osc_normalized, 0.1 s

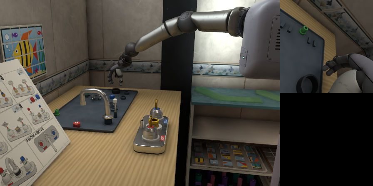R 634 -436 58, 0 0 -100, 88 -47 0, 50, tips 13 8 104, 20 70 105, 5 71 105, -8 34 56. Base. Camera 291 809 396, 17 -94 -29, -98 -18 1

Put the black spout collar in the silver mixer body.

[0.001, 0.000, -0.038, 0.000, 0.000, 0.000, -0.25, 0.000, 0.000, 0.000, 0.000, 0.000, 0.000, 0.000, 0.000, 0.000, 0.000, 0.000, 0.000, 0.000, 0.000, 0.000]
